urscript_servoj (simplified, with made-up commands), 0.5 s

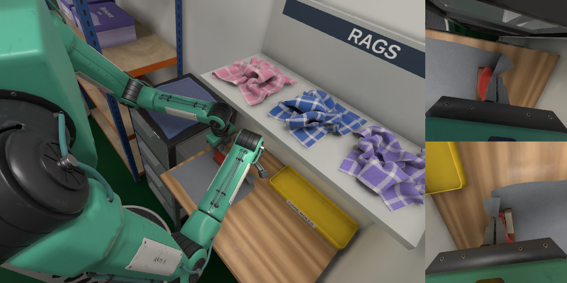R joints 21 10 -31 93 15 -94 -70, 583 -111 865, 20 5 -98, -96 -19 -21, 2. L joints 32 11 -54 90 21 -95 -26, 559 28 865, 20 4 -98, 96 19 20, 2. Torso joints 791. Base. Camera 188 -430 1575, 38 54 -76, 87 -48 9
right: servoj([0.3683, 0.1725, -0.5401, 1.6224, 0.2693, -1.6457, -1.2132])
right: rq_move(250)
left: servoj([0.5576, 0.1929, -0.9437, 1.5711, 0.3746, -1.6576, -0.4582])
left: rq_move(252)
set_torso([0.791])
set_base([0.000, 0.000, 0.0000])

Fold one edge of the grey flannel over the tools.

right: servoj([0.1513, 0.2751, -0.5646, 1.8327, 0.1048, -1.3387, -1.1403])
right: rq_move(249)
left: servoj([0.4610, 0.2453, -1.1025, 1.7208, 0.0344, -1.5739, -0.2918])
left: rq_move(249)
